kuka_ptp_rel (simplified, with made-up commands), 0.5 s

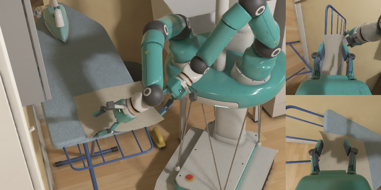R joints -17 64 56 -78 82 -108, 687 -220 912, 31 -78 -55, -59 -61 53, 62. L joints -30 37 126 17 -39 55, 543 -74 917, 78 -43 -45, 33 -33 88, 52. Torso joints 459. Camera 1719 551 1996, -69 -39 -60, -45 89 -6

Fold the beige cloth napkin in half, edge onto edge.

R: PTP_REL {A1 -0.36, A2 1.40, A3 -2.66, A4 0.51, A5 0.82, A6 -1.01}
R: GRIP(22.0)
L: PTP_REL {A1 0.23, A2 0.05, A3 0.02, A4 -0.25, A5 0.41, A6 -0.42}
L: GRIP(11.8)
